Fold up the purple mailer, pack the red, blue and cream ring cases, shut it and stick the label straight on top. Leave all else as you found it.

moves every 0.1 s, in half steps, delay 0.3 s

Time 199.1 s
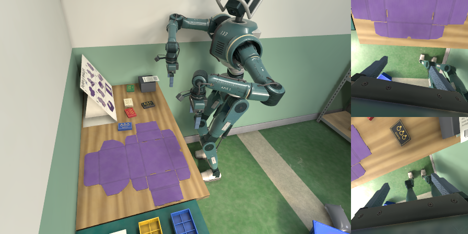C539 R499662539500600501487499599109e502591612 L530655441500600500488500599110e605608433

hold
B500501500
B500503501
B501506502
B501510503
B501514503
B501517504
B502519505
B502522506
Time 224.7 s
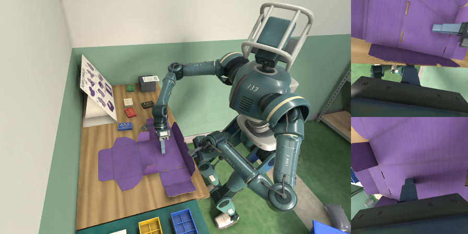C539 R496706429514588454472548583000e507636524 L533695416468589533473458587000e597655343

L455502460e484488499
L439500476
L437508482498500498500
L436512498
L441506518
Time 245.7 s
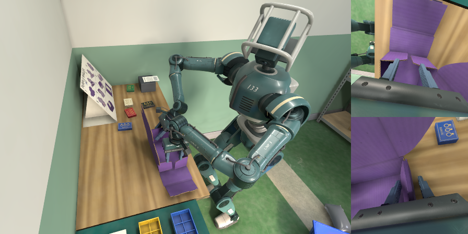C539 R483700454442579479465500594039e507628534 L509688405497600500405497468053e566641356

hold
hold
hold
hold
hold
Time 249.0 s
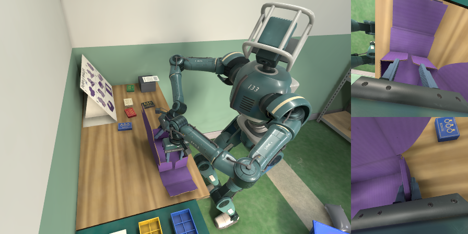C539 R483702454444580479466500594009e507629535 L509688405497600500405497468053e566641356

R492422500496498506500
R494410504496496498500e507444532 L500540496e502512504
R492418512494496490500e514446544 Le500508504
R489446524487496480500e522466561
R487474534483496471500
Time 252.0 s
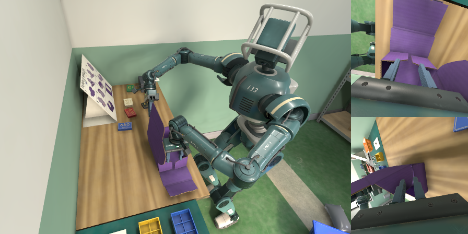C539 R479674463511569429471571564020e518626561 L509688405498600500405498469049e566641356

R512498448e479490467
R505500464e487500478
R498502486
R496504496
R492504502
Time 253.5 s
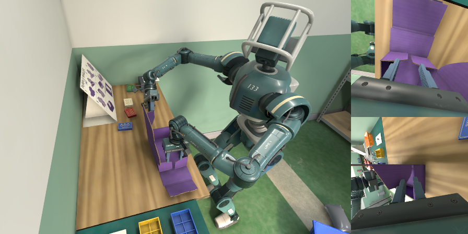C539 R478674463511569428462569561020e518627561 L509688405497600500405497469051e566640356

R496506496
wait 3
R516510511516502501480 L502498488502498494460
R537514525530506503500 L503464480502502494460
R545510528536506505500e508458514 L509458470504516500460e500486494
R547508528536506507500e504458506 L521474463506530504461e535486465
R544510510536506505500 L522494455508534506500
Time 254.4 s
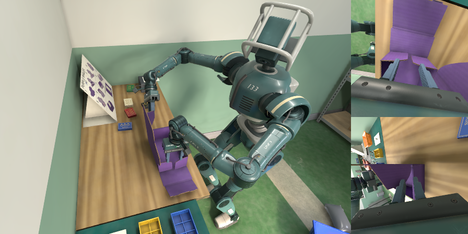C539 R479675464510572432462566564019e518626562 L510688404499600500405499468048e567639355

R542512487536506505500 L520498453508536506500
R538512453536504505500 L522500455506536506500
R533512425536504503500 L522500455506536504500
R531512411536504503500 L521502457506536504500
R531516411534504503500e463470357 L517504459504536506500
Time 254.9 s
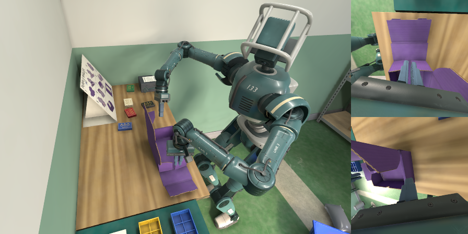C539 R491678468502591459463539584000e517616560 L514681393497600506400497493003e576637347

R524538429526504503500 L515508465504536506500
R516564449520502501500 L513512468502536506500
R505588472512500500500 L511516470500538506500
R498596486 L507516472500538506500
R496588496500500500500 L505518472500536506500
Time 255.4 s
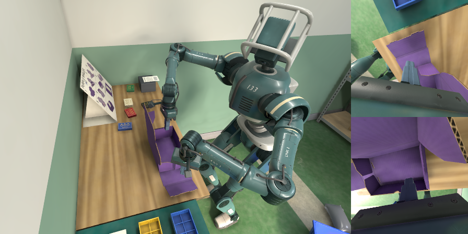C539 R499683447497599490465509593000e506609526 L519682382495599512404491527000e587636340

R498570498 L505520474500536506500
R498550498500500500500 L505520474500536506500
R500536500 L505520474500536506500
R498530500 L505522474500536506500
L503524472500536506500
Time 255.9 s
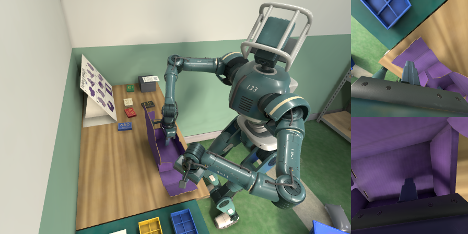C539 R499705443498600496466503594000e505621515 L521686374494599515420486558000e594637338

L501524474500538506500
L501522474500538506500
L503522472500536506500e514498496
L503520474500534506500e514496496
L499512484500522504500
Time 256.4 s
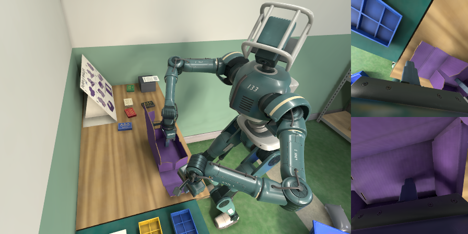C539 R500706443498600496466503594000e505622514 L523692368493598518445481582000e598638337

L498506494
hold
hold
L494516506
L492530514
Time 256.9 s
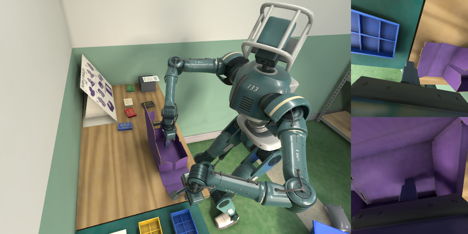C539 R500706443498600496466503594000e505622514 L524695363493598519467479592000e601638336

L493536518
L491530520502498500500
L487510530510498504500
L483490541518500505500
L481480541526500509500
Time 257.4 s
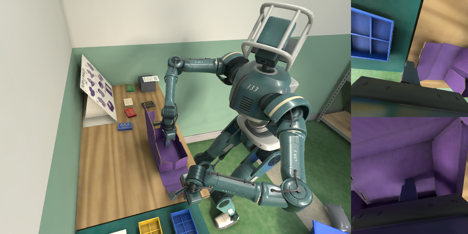C539 R500706443498600496465503594000e505622514 L523701367493598520466479592000e599641337

L480482549532502511500
L480484547534500511500
L483476537532500511500
L489486520520500507500
hold
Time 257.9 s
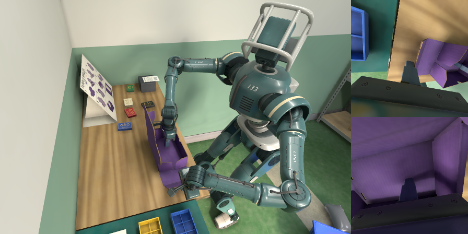C539 R500706443498600496465503594000e505622514 L520697376486591539469458585000e599642338

L496502502
hold
L496502500502500500540
L494496500508498504540
L492490500514498510540
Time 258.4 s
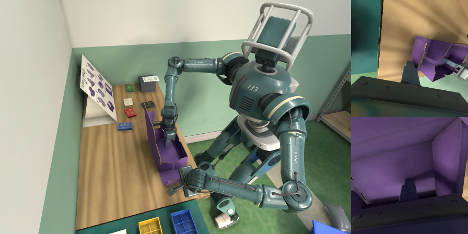C539 R500706443498600496465503594000e505622514 L518694380482585550471447580000e601644338

L484488507516496513540
L476486513515492516540
L473486517513488518540e512500498
L473490519511488518540e512500498
L475494523507488516535
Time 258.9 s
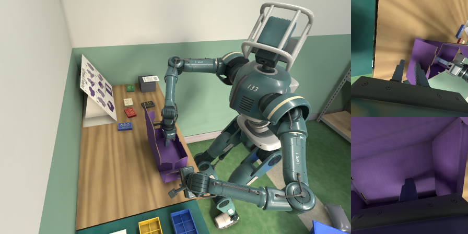C539 R500706443498600496465503594000e505622514 L517691381474578558473437573031e604644337

L477498527505486516500
L477502527505484516500
L477504529503482516500
L477504529498484514500
L481504525496486512500
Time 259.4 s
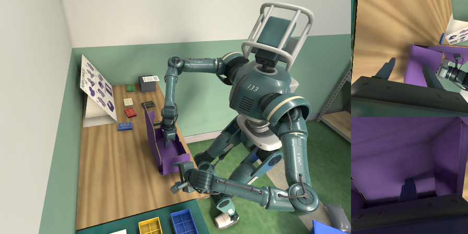C539 R500706443498600496465503594000e505622514 L511688387456568559477428565076e607645337

L486504514498492506500
L494506504
hold
hold
L490506512490496500475
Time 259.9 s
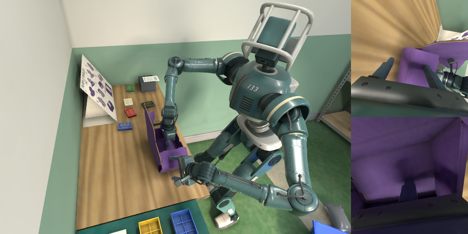C539 R500706443498600496465503594000e505622514 L507688394442562553477426563080e608647337

L483506527480492501500
L479502533476490501500
L479502529476492501500
L481500527476492501500
L481500525474492501500
L483500523474494499500
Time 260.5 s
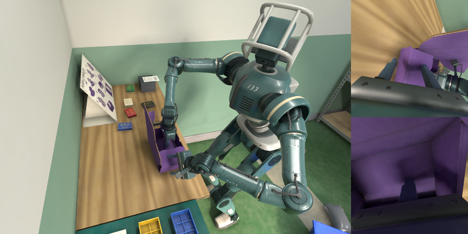C539 R500706443498600496465503594000e505622514 L505688398439567543475433570060e603648338

L487504518474494499500e453502520
L488508510470496497500
L492512506468496495500
L492514502468496495500
L492516502466498495500
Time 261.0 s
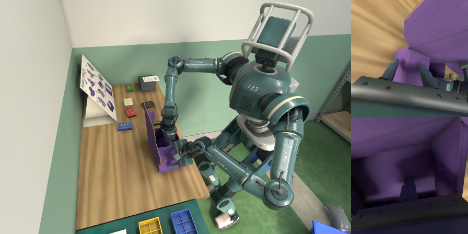C539 R500706443498600496465503594000e505622514 L501687405437574522471451582055e591650343

L494522498466498495500
L496526496468498495500
L498530492470498495500
L500532488476500495500
L503536484484500497500
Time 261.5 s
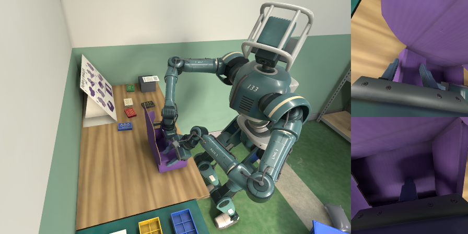C539 R500706443498600496465503594000e505622514 L500690406439579496467479592055e579651350

L503536482490500496500
L502524488494500496500
hold
hold
L498504498
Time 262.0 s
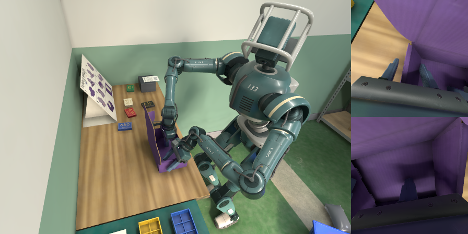C539 R500706443498600496465503594000e505622514 L501698403441578480466499594055e576653354

L498504498500500500460
L498504498500500500460
L498504498500500498460
L498502496500500498460
L496502496500500500464
hold
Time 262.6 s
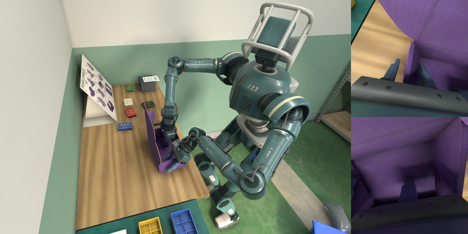C539 R500706443498600496465503594000e505622514 L501699403442578479466500594045e576653354

L498504494
hold
hold
hold
hold
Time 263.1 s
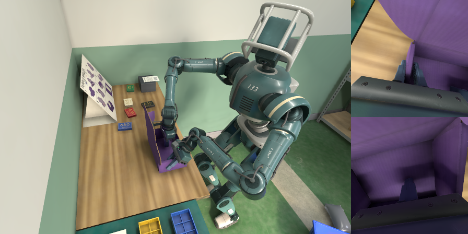C539 R500706443498600496465503594000e505622514 L501698403442579480466499594018e576653353

L494508504
hold
L496508500
R500530502 L496510498
hold
hold
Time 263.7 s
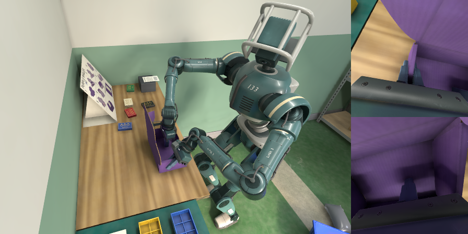C539 R499706443498600496465503594000e505622514 L501698402442579478465501594009e576653353

L496518498502500500506e500500500
L496524498
L496532498
L498536498500500498506
L498538498
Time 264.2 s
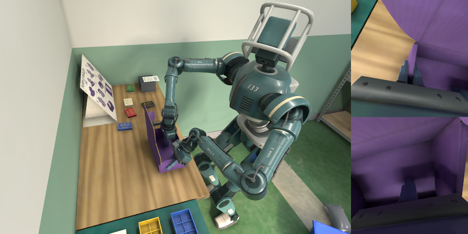C539 R499706443497600495465503594000e505622514 L501699402442578478465500594009e576653353

L498542498
L498542496
hold
hold
hold
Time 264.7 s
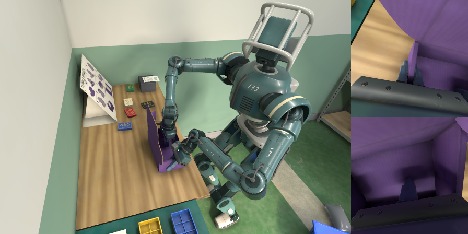C539 R499706443497600495465504594000e505622514 L502701402443580479465500594010e576653353

hold
R500532502 L496514498498502504511
R500536502 L494486500
L494444500e492476494
L494410498500500504500e490458486
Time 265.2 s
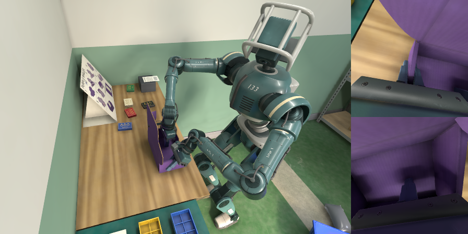C539 R499706443497600495465504594000e505623514 L502701402444580479465500594009e576653353

L500412490508502500500e503456478
L505430480518502495500
L509456470526504491500
L511478464532506489500
L513486462536506487500
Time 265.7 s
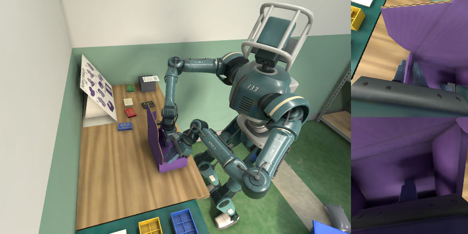C539 R499706443498600495465504594000e505622514 L502683401443580483467497594020e575646350

L515486461536506487500
L515486461534506487500
L513486464534506487500
L511486464536506487500
L505488462536504487500
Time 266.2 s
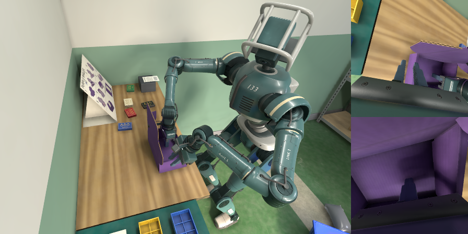C539 R499706443498600496465503594000e505622514 L507676391452587511470472591020e589641341

L493490462536502487500
L477492467536500487500
L455500468536496487500
L439506470534492487500
L431508476532492487500
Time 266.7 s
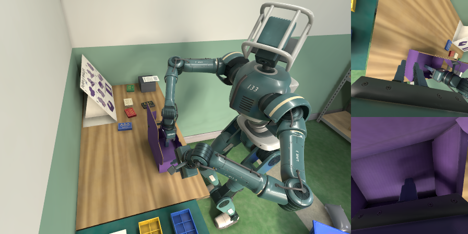C539 R499706443498600496465503594000e505622514 L508671381462583541468447578020e599639337

L429506486530492487500
L449508518520494487500
L472510547510496492500e471502517
L500510548502500500500
L521506535496504506500
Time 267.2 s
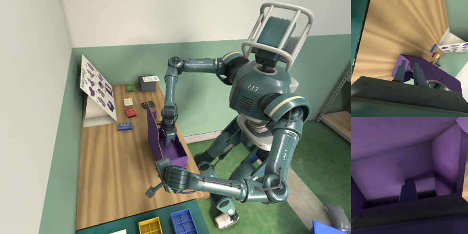C539 R499706443498600496465503594000e505622514 L492671376468571563457430557020e585643343

L537506525494508510500
L543506523493510516500
L541508525491514522500
L537510529489518526500
L529510539489518524500
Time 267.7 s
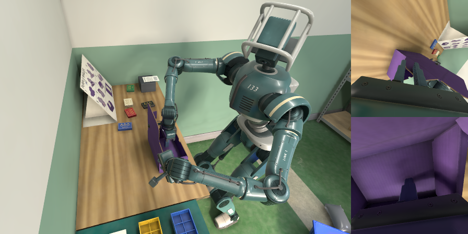C539 R499706443498600496465503594000e505622514 L497672387468570563462429559020e586644343

L522508547489518520500
L512506554492514514500
L502504556496508506500
L488502556
L476498551e461500515
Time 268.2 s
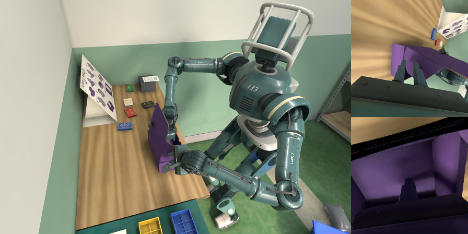C539 R499706443498600496465503594000e505622514 L505673397461569561487431571020e596647340

L479498533
L488500510
hold
L496504494
L505506468
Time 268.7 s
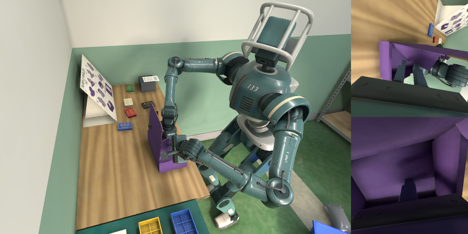C539 R499706443498600496465503594000e505622514 L503673408462569561490431572020e590647343

L512508440
L499504424
L484502429
L484502457
L491502484
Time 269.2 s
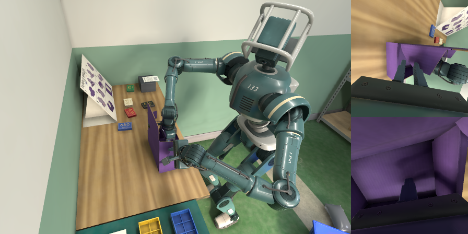C539 R499706443498600496465503594000e505622514 L505673400462569561490431572020e594647341

hold
hold
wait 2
L494504500
L494506500
hold
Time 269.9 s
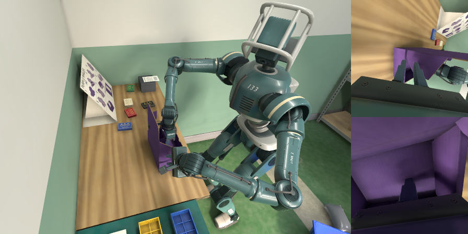C539 R499706443498600496465503594000e505622514 L503673392462569561490431572020e595646340

hold
hold
R500516502
R500494502
R502452504500500504500
R504408504500500510500e502434514
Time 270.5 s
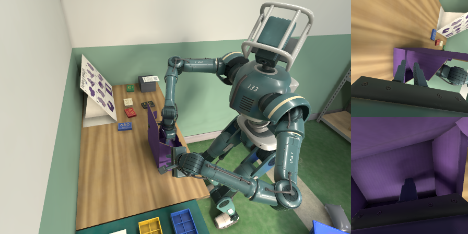C539 R499706443498600496465503594000e505622514 L503673393462569561490431572020e595646340

R508390504500500512500
R508400502500500510500
R504440502
hold
R500500500
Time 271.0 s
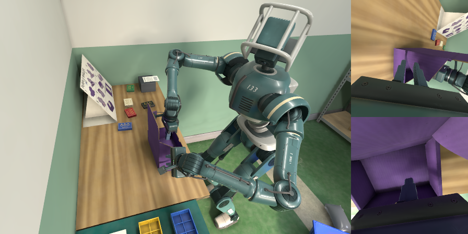C539 R500690443492600496465501594000e506611517 L502673392462569561489431572020e595646340

hold
hold
hold
hold
R504500502
hold
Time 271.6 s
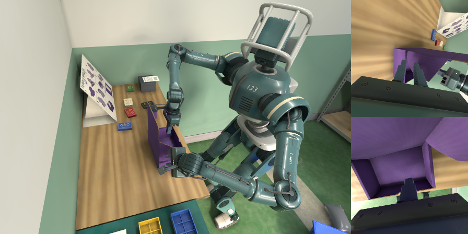C539 R501682443490599496465500594000e506607518 L502673392462569561489431572020e595646340

L500500500
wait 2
R498498544500502502540 L525498481486498494500
R493496586500504504540 L553496464472494489500
R486494605498504506540 L565494460468492487500
R477496601498504506540 L563498460470490487500
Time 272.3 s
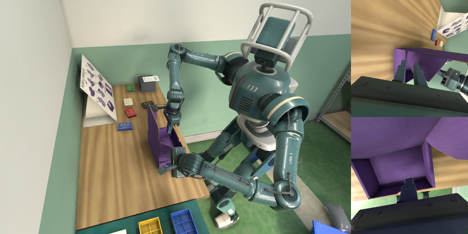C539 R501682444490599496465500594000e506607518 L502673392462569561489431572020e595646340

R459498589500504504540e525498587 L559504460469490485500
R441500580500504504540e524500569 L561504464469490483500
R426500571498504506535 L561504466469488483500
R416502561498504506500 L561506468471488483500
R407508537500504504500 L559506468471488483500
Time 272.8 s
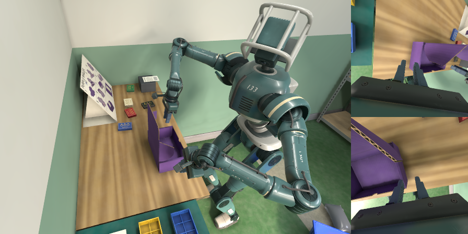C539 R496681469486599495469500595034e511606543 L518673382467587536476455586020e605638335

R400514513500506504500 L559506468471488483500
R400518495498506506500 L561506468471488481500
R399518485498504506500 L557504470473488483500
R399518479498504506500e476518441 L535502483484492491500
R397518478498504506500e476520431 L512502494
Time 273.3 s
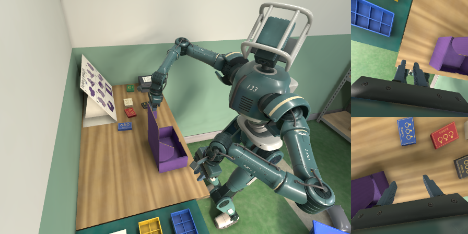C539 R472682482482598495473500596069e513609551 L535674373480598507461485591020e611633333

R399520479498504506500e477524425
R405518479498504506500
R441512486
hold
hold
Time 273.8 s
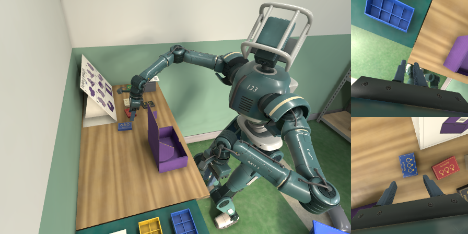C539 R444688478477597494477500597069e507615534 L543675369487599494455500589020e612632333

hold
hold
hold
R500498498 L502498502
L504498502
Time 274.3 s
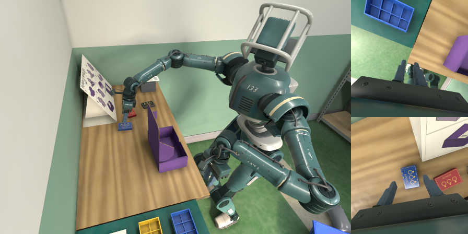C539 R437689476475597494478500597069e506618528 L543675369487599494455500590020e612632333

hold
R500500498
hold
hold
R498538502500502500500
R496574504
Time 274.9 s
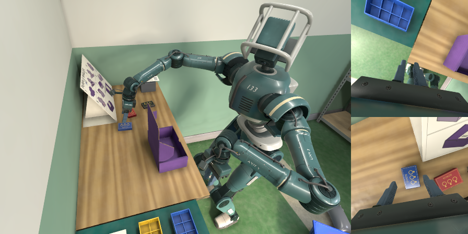C539 R437689476475597494478500597069e506618527 L543674369487599494455500590020e613632333

R498578504 L500500500
R498556502
R500528500
hold
hold
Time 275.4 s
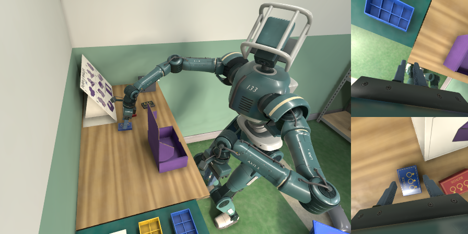C539 R437702476475597495478500598069e505624525 L543674369487599494455500590020e613632333

hold
hold
hold
R500500502
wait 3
R500500500500500500495
